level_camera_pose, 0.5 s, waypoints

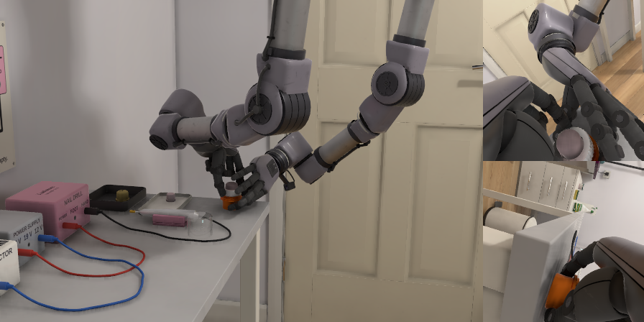R -26 438 1466, -90 41 -15, 14 -4 -99, 68, tips 20 36 125, 24 86 126, 5 153 102, -20 145 97, -43 116 92. L -26 409 1458, 17 98 -11, -53 0 -85, 24, tips 14 -19 124, 23 -71 125, 5 -44 68, -11 -40 60, -27 -37 54. Base. Camera 455, 0 23 97, 100 0 0
R493609617410541485514496401068t500500500i500500500m500500500r500500500l500500500 L494602614517598489447500415024t500500500i500500500m500500500r500500500l500500500 B500500500

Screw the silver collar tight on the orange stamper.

R493610617410541485514496401053t502519494i498481498m500499501l500501499 L495602615503598480401500484009t503483497i499516496m500500497r500499497l500499497
